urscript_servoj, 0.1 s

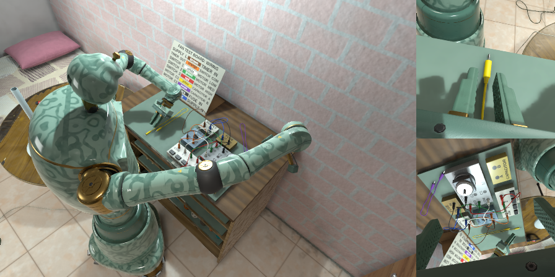R joints 112 17 -108 35 -90 124 39, 594 -181 1177, -18 34 -92, -89 -46 0, 110. L joints 57 70 -85 98 146 -106 84, 250 337 876, -64 -37 -67, -50 87 0, 20. Torso joints 369. Base. Camera 207 -653 1948, 22 60 -77, 96 -26 7
servoj([1.9627, 0.2994, -1.8928, 0.6113, -1.5790, 2.1675, 0.6765]) # right
rq_move(0) # right
servoj([0.9878, 1.2184, -1.4918, 1.7141, 2.5400, -1.8558, 1.4736]) # left
rq_move(210) # left
set_torso([0.369])
set_base([0.000, 0.000, 0.0000])

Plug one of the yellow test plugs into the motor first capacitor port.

servoj([0.9558, 1.2029, -1.4982, 1.6478, 2.5658, -1.8410, 1.4361]) # left
set_base([0.000, 0.000, -0.0001])
